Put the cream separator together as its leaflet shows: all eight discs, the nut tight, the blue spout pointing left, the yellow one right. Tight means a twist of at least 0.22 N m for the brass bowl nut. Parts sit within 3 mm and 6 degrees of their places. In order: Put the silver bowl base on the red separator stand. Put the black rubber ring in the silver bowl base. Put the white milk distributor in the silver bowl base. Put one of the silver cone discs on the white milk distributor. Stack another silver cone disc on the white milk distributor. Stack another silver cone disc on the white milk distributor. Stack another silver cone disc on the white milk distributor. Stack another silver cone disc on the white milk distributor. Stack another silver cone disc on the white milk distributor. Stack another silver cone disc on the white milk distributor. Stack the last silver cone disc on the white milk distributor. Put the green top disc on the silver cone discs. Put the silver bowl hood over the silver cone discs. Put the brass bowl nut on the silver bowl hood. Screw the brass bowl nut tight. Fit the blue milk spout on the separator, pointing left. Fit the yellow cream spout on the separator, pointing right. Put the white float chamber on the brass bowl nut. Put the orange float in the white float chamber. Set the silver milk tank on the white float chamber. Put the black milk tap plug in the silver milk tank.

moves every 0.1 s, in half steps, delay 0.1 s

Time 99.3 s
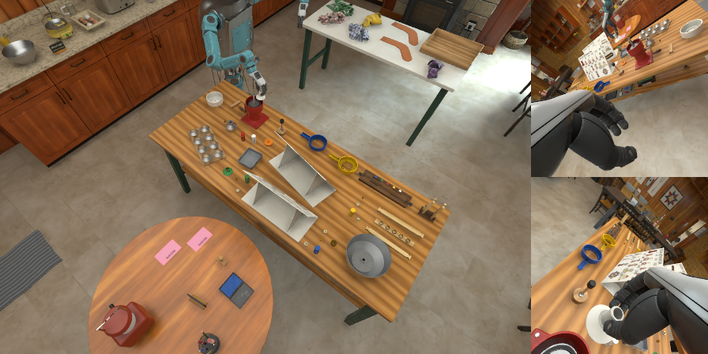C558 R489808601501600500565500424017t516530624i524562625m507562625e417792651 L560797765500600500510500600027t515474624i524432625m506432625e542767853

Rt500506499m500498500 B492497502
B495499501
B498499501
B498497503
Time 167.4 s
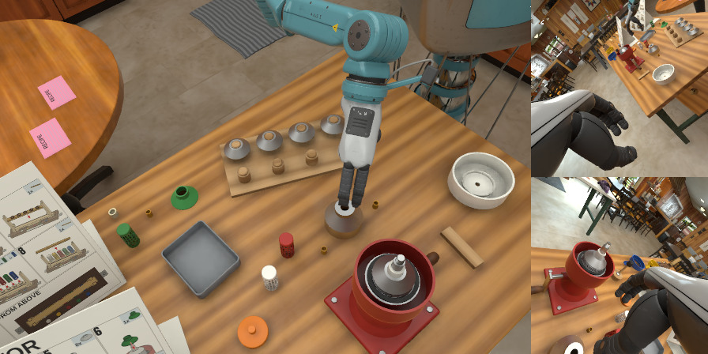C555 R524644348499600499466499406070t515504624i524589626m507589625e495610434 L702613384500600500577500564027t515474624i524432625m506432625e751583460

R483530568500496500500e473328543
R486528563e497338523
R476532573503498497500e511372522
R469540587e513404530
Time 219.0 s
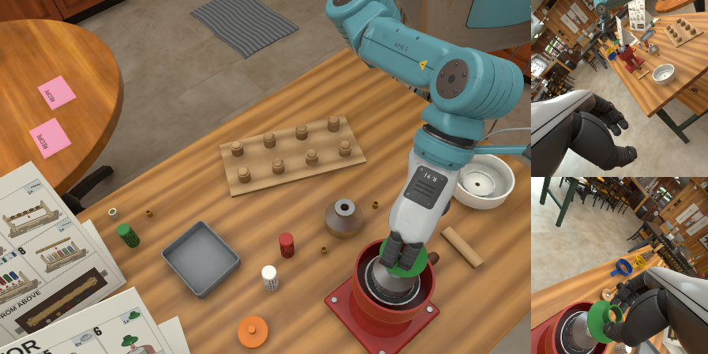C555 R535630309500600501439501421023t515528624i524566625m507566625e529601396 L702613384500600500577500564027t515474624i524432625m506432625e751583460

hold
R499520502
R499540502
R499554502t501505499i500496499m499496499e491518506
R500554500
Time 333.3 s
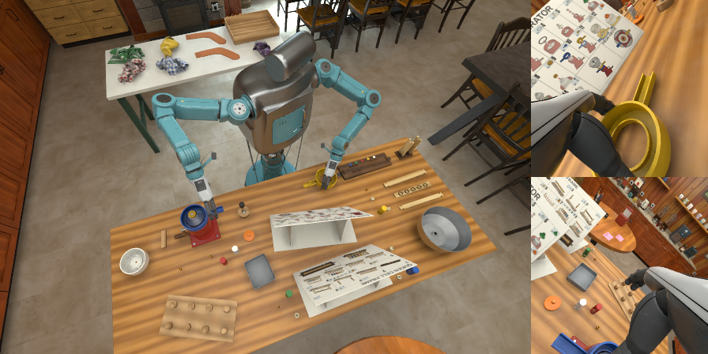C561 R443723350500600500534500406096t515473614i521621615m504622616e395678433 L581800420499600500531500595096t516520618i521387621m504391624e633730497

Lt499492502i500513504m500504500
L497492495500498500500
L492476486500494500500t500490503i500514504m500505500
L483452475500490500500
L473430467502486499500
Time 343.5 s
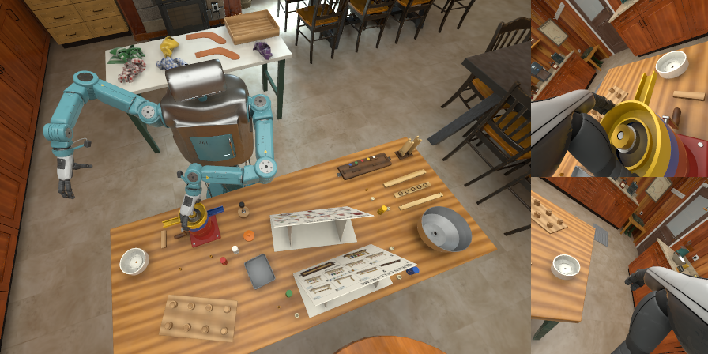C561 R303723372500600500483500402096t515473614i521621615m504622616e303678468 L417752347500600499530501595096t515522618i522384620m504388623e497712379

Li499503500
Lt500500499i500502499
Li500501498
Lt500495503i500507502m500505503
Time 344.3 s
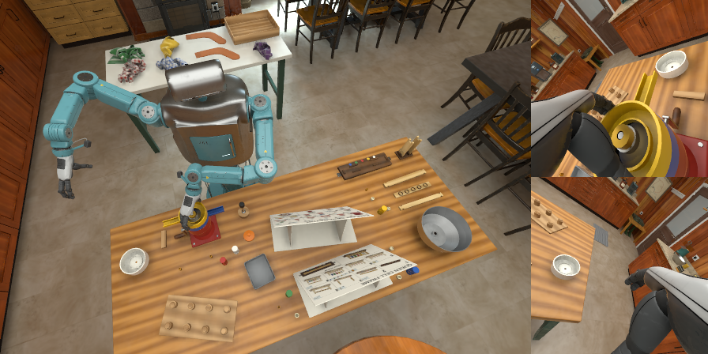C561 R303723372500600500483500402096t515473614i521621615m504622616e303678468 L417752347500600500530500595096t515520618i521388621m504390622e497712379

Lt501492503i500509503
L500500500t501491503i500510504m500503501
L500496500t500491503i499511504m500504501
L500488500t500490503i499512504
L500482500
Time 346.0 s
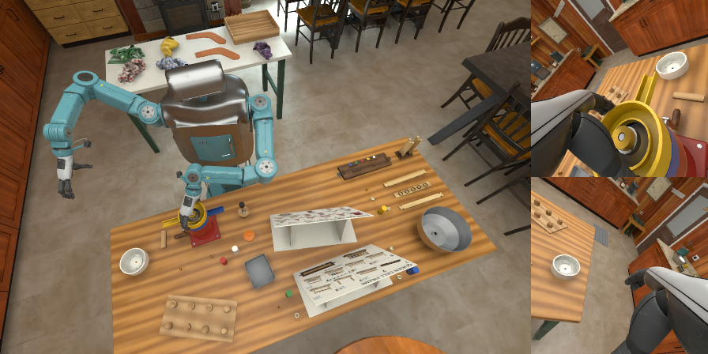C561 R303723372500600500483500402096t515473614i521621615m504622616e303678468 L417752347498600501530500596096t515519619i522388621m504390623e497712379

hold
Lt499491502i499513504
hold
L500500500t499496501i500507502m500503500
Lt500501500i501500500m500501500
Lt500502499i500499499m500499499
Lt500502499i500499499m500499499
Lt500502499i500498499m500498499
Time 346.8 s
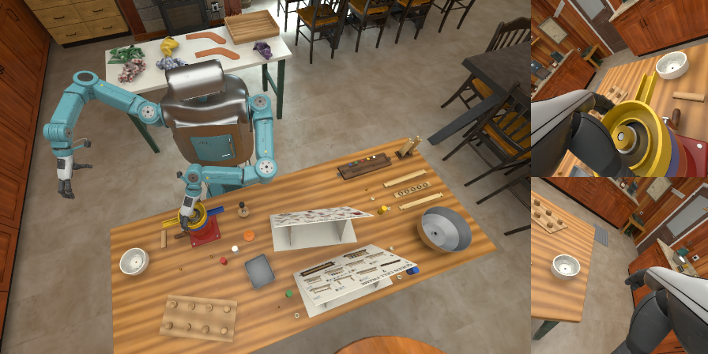C561 R303723372500600500483500402096t515473614i521621615m504622616e303678468 L416752347498600501530500596096t515520619i522386620m504389622e497713379

Lt501503498i500497498m500497498
Lt504508494i500493495m500491494
Lt500506496m500492495
Lt498503497
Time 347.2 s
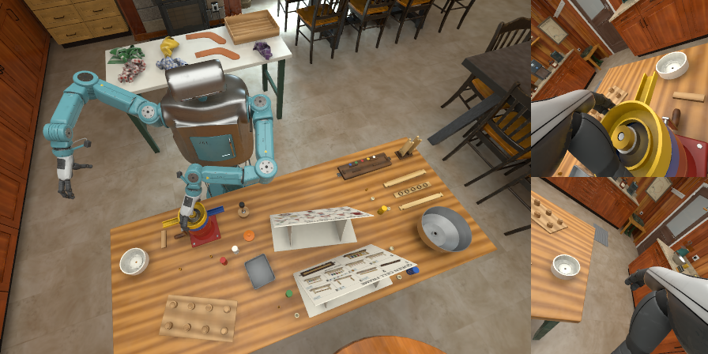C561 R303723372500600500483500402096t515473614i521621615m504622616e303678468 L416752347498600501530500596096t517525616i522383617m504385619e497713379

hold
hold
Lm500499500
Lt501500500
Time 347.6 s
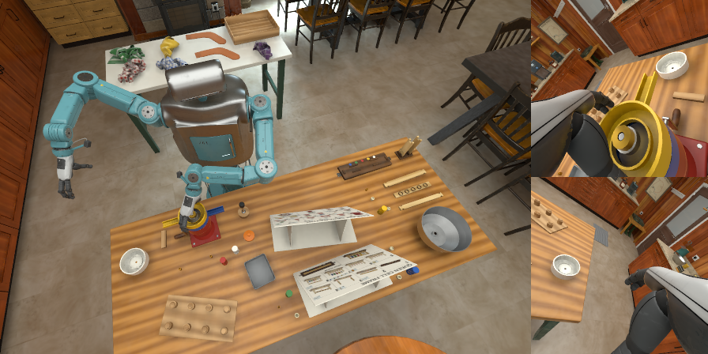C561 R303723372500600500483500402096t515473614i521621615m504622616e303678468 L417752347498600501530500596096t514527614i522379614m504379616e497713379

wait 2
R510516482500504500500t501498499i500502499m500502499 L500476500500504500500
R521536462500508500500 L505452501498508501500
R533554443500512500500 L529444501498510501500
R538564431500516500500i500500499 L558450503500512500500e561472505
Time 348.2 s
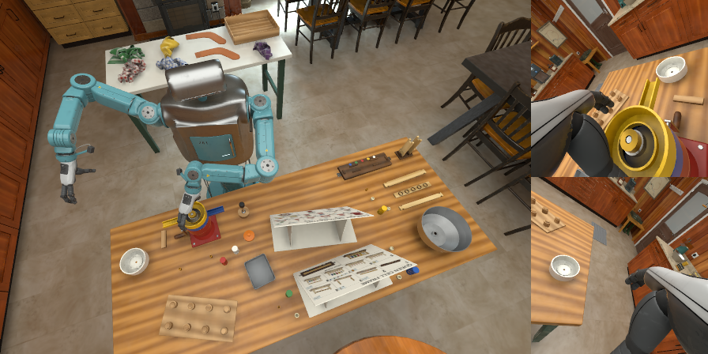C561 R305728367500600500479501402096t515471613i521623614m504623615e302678464 L417746347498600500533501594096t515527614i522379614m504379616e498710379

R543570425500518500500 L583458506502514499500e585476514
R544572422498518501500 L596468508502516499500e596486524
R544572422498518501500 L600476507500516500500e600494534
R542572423498518501500 L600478507500516500500
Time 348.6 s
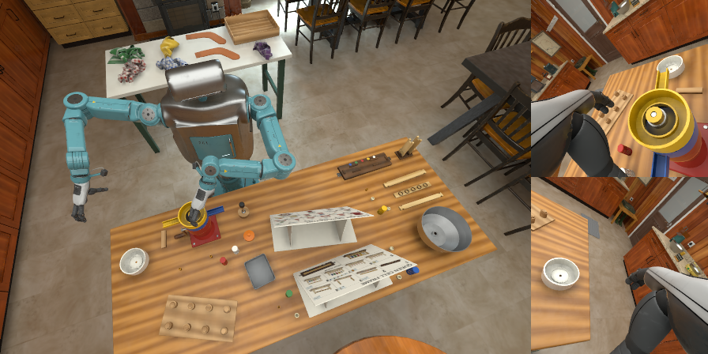C561 R314742351501600500467501406096t515471613i521623613m504623615e297687445 L435737348498600500543501590096t515527614i522379614m504379616e515706381

R542572423499518503500 L601480509502516499500
R542570423499518503500 L601480509501516497500
R542570423500518500500 L602480506501514497500
R542572423500518500500 L602478506502514499500
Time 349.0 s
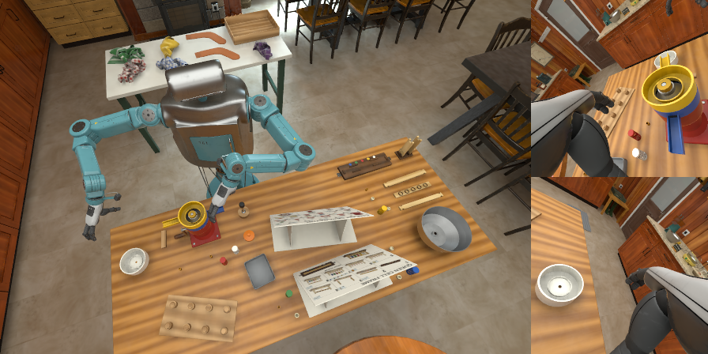C561 R323758335501600500455501411096t515471613i521623613m504623615e299706424 L456733350499600500553501585096t515527614i522379614m504379616e535705391

R542572423499518503500e555570413 L600478507500516500500
R542572423499518503500 L601480509500516500500
R542570423498518501500 L601480509502516499500
R542570426498518501500 L602480506502516499500
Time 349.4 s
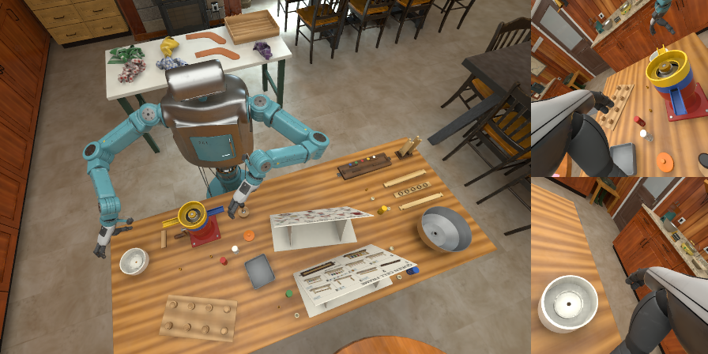C561 R332773318501600501443501418096t515471613i521623613m504624615e310721406 L478729351499600500562501578096t515527614i522379614m504379616e550704405

R535560434499514503500 L602480506499516498500e541486564
R527546449499510503500 L598480508499514498500
R516526472498506501500 L583482506499512498500
L563486504502510499500
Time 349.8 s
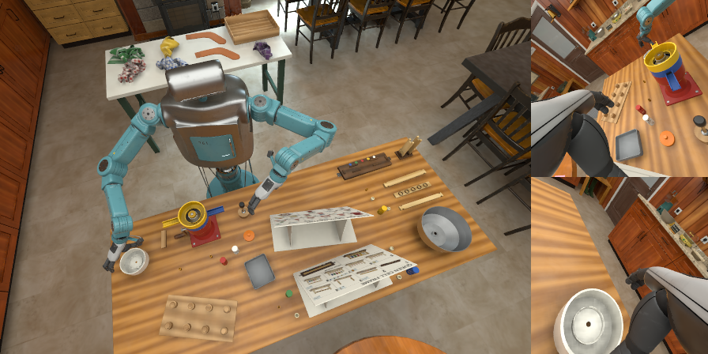C561 R339784306500600501435501424096t515471613i521623613m504624615e325730393 L499724353499600499571501571096t515527614i522379614m504379616e559702419

L534492503502506499500
R497500499 L513498502
hold
hold
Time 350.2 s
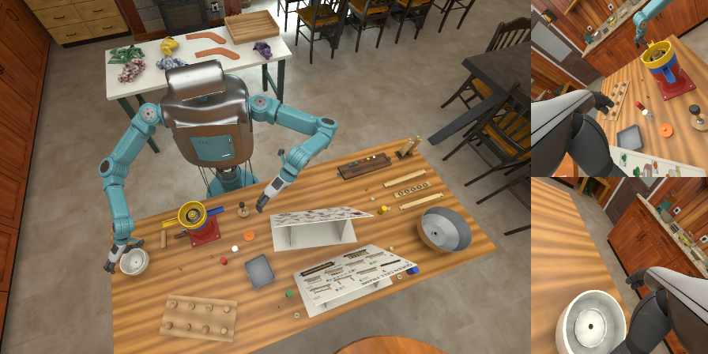C561 R339785306500600500435500424096t515471613i521623613m504624615e326731392 L505723353500600500573500568096t515527614i522379614m504379616e561702423

hold
R499532498
R499562498
R502572499
R500558500
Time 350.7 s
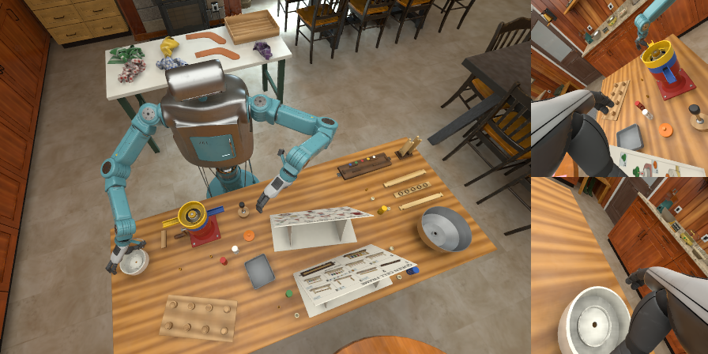C561 R339791305500600500435500424096t515471613i521623613m504624615e328733392 L505723353500600500573500568096t515527614i522379614m504379616e561702423

R500534500
R500512500
R500502500
Rt500503502i500497502m500496502
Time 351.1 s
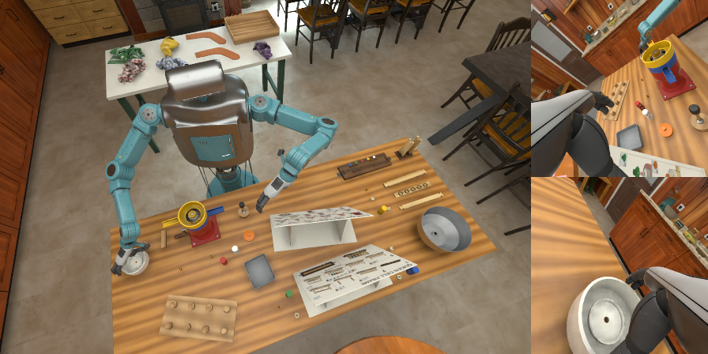C561 R339799305500600500435500424096t515471613i521623613m504624615e331736392 L505723353500600500573500568096t515527614i522379614m504379616e561702423

Rt500507504i500492506m500491506
Rt500512507i500488508m500487508
Ri500488508m500488508
Rt500504503i500494504m500501500
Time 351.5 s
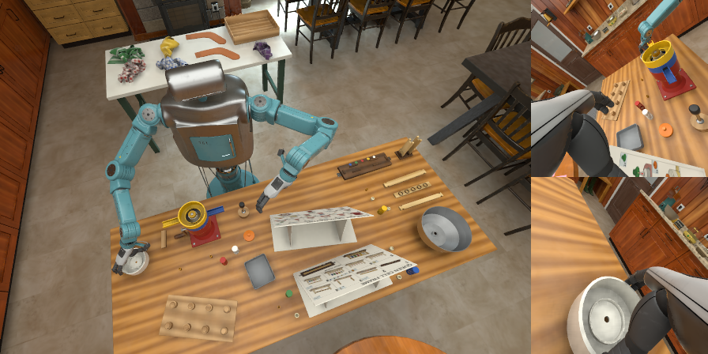C561 R339799305500600500435500424096t515477617i521616618m504616620e330736392 L505723353500600500573500568096t515527614i522379614m504379616e561702423

Rt500498498i500497500m500502497
Rm500503497
Rt500501500i500494502m500495502
Rt500507503i500494503
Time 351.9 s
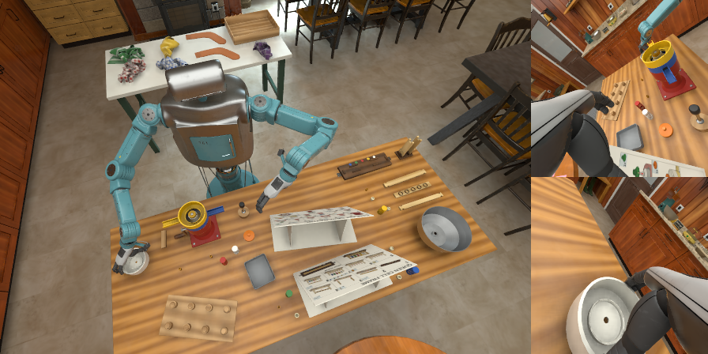C561 R339799305500600500435500424096t515477617i521613620m504614620e330736392 L505723353500600500573500568096t515527614i522379614m504379616e561702423

Rt500508503i500493503
Ri500493503m500497501
Rt500506502i500492503m500497501
Rt500506502i500491503m500496501
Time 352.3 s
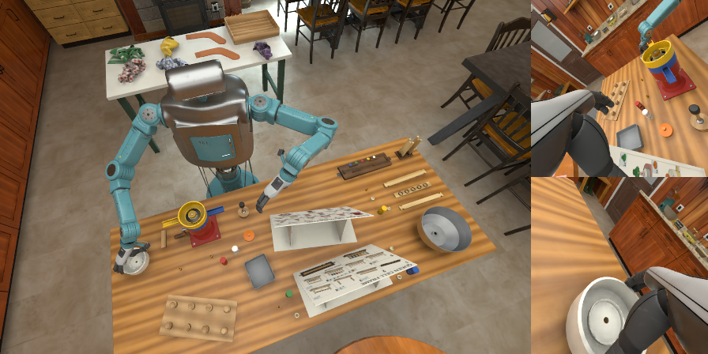C561 R339799305500600500435500424096t515481618i521612621m504610623e330736392 L505723353500600500573500568096t515527614i522379614m504379616e561702423

Rt500506503i500490504
R505492501500498500500t499507503i500489504m500495501
R514474508500492500500e485486502
R527450514500486500500t499510503i499488504e474476507
R537426520500480500500
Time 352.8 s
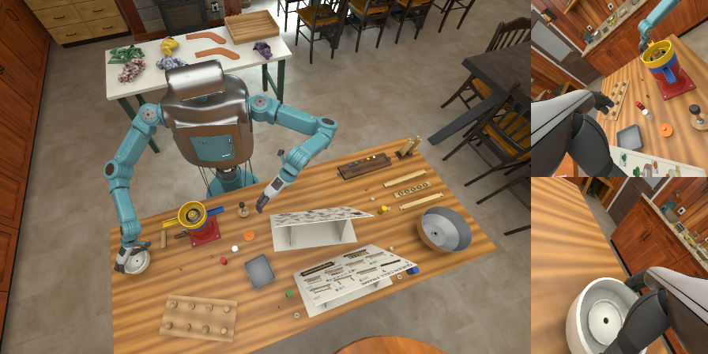C561 R341795306500600500438500422096t515480619i522612621m504610623e329735393 L505723353500600500573500568096t515527614i522379614m504379616e561702423

R545414524502476499500
R547408523502474499500
R548408525502474499500
R548408525500474500500
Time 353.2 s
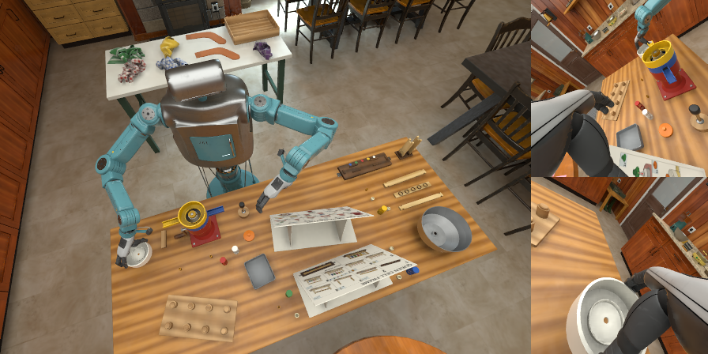C561 R351778311500600500452500412096t515481619i521612621m504610623e323729395 L505723353500600500573500568096t515527614i522379614m504379616e561702423

R548408525500474500500
R549406524502474499500
R550406526502474499500e494464487
R550406526500474500500e498462485
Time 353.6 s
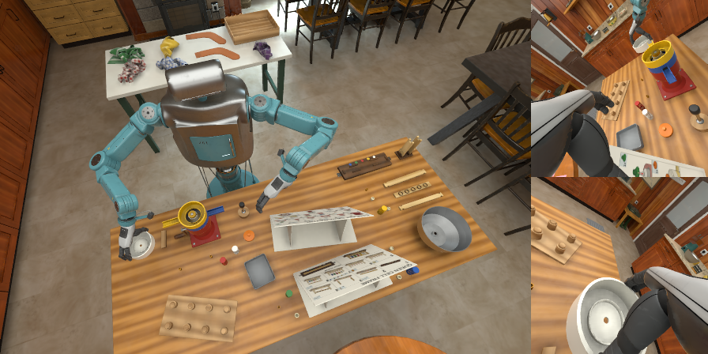C561 R361759317500600500470500405096t515481619i521612621m504610623e320723395 L505723353500600500573500568096t515527614i522379614m504379616e561702423

R551410527500474500500
R554414528502474499500
R551430527502476499500
R544450523500482500500
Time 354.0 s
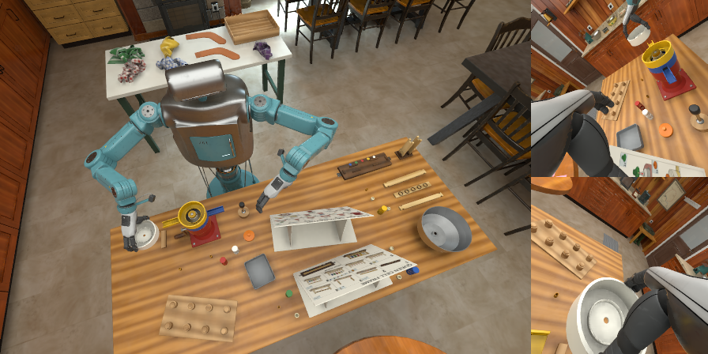C561 R372741323500600500488500401096t515481619i521612621m504610623e320717391 L505723353500600500573500568096t515527614i522379614m504379616e561702423

R538466521500486500500
R541474522502488499500t499508502m500494501
R554480528502484499500
R574490537500480500500
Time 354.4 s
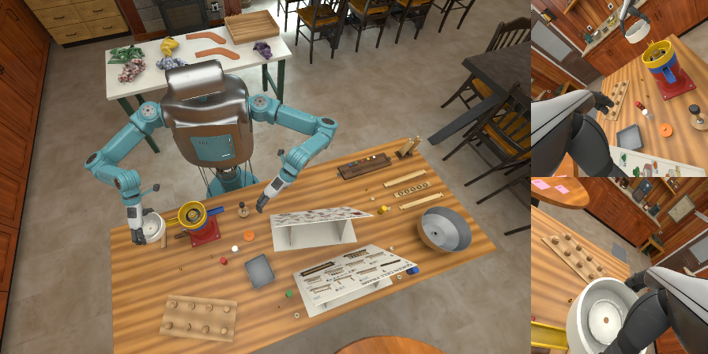C561 R381734327500600500499500400096t515481619i521612621m504610623e323714388 L505723353500600500573500568096t515527614i522379614m504379616e561702423

R587500548500476500500
R593510549500474500500
R593516549500474500500e541508475
R591518550502474499500
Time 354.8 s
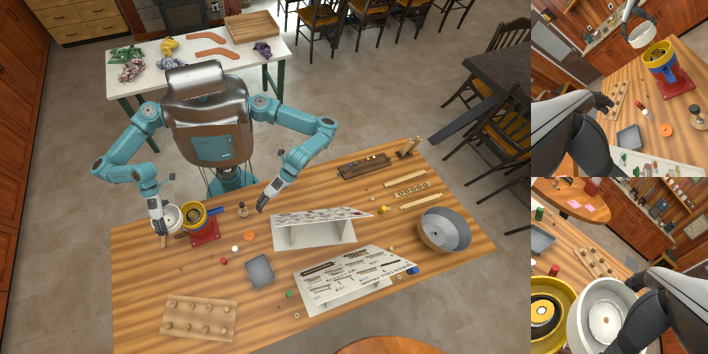C561 R399734337500600500516500401096t515481619i521612621m504610623e330716383 L505723353500600500573500568096t515527614i522379614m504379616e561702423

R583514546502476499500
R568514536500480500500t498507501
R545508524500486500500
R519504512
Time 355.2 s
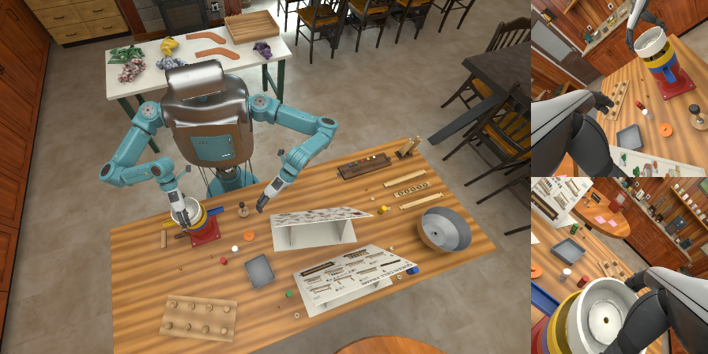C561 R415738345499600500532500405096t515482619i521612621m504610623e340718378 L505723353500600500573500568096t515527614i522379614m504379616e561702423

Rt498506502i500486504m501493501
hold
hold
R499512498500500496500
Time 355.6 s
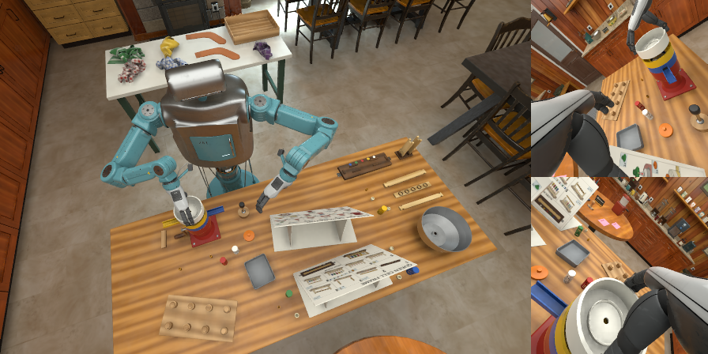C561 R416738346500600500533500406096t515480619i522610621m505609623e341718377 L505723353500600500573500568096t515527614i522379614m504379616e561702423

R499524498500500493500
R499526498
R500518500
R500510500
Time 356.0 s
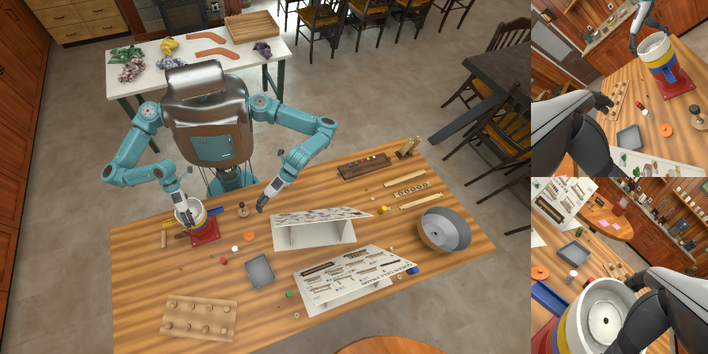C561 R416742346503600500533499406096t515480619i522610621m505609623e339721379 L505723353500600500573500568096t515527614i522379614m504379616e561702423

R500504500
Rt500507502i499489504
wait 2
Rt499504501i499493502m500497501
Rt499500500i500499500m500499500
Rt500499499i500500499m500501499
Rt500498499i500501499m500502499
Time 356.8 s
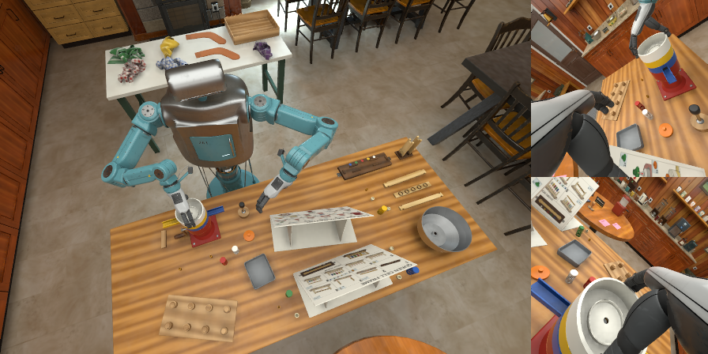C561 R416743346503600500533499406096t515480619i522612621m505610623e339722380 L505723353500600500573500568096t515527614i522379614m504379616e561702423

Rt499498499i500502499m500502499
Rt503497498i500503498m500503498
Rt501493495i500508495m500509494
hold
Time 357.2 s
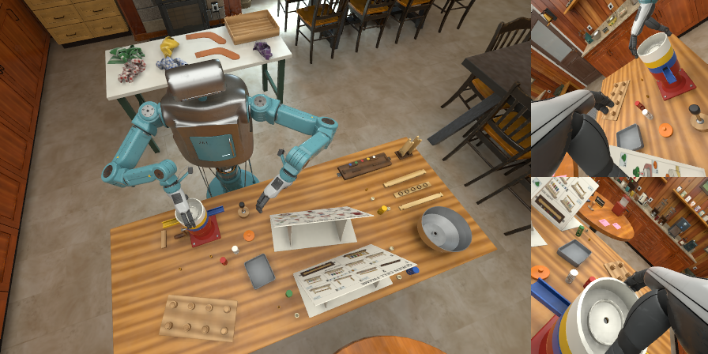C561 R416743346503600500533499406096t515477617i522614619m505612622e339722380 L505723353500600500573500568096t515527614i522379614m504379616e561702423

Rt498498498m500507496
Ri499501499
hold
hold
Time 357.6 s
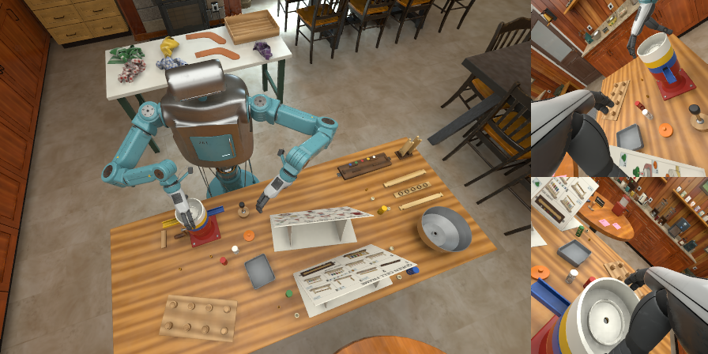C561 R416743346503600500533499406096t515473614i521621615m505621616e339722380 L505723353500600500573500568096t515527614i522379614m504379616e561702423

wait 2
Li500501501
Lt500497502i500505504m501502501
Lt502493506i501510508m501507505
Lt497487508i502515509m502512508
Lt500488506i502512506m502513507
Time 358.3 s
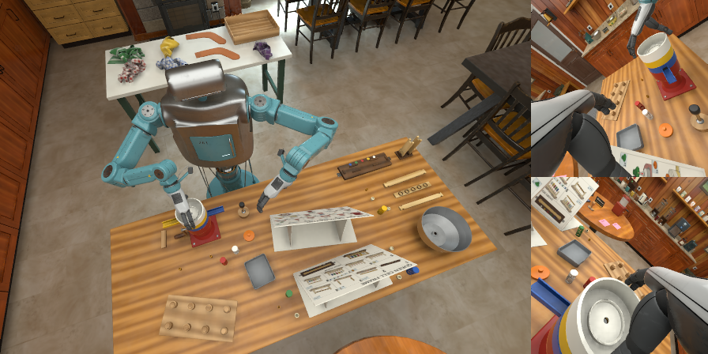C561 R416743346503600500533499406096t515473614i521620615m505621616e339722380 L505723353500600500573500568096t516523618i522384620m505383619e561702423

Lt500492504i501507503m501509505
hold
hold
hold
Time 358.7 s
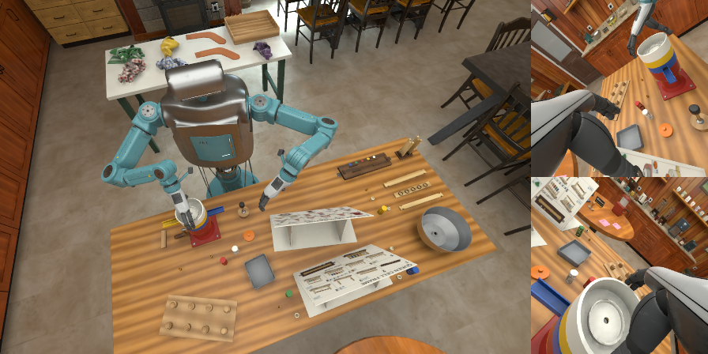C561 R416743346503600500533499406096t515473614i521620615m505621616e339722380 L505723353500600500573500568096t515513623i524394624m506393626e561702423

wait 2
R500476500 L487522494500492500500t500493501i500506501m500502499
R495450499 L473546486500484500500t500488501i500511501m500508499
R470442497 L459568478500476500500t500484501i500515501m500511500
R443450495 L449582473500470500500t499487500i500512500m500513500
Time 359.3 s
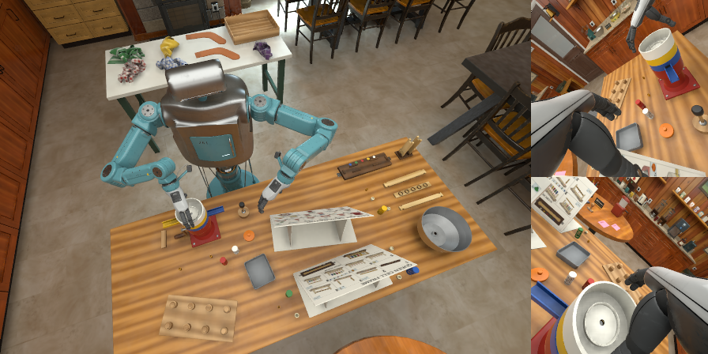C561 R416738346503600500533499406096t515473614i521620615m505621616e339719379 L502728352500600500569500572092t516506624i524401625m506397625e561703422

R416464492 L443590471500466500500t499487500i500512500m500513500
R401474490501500502500 L443592471500466500500t500487500i500511500m500512500
R396480490 L446594472498466501500t500486500i500512500m500512500
R396482490499500503500e424478560 L451598473497466499500t500488500i500512500m500512500
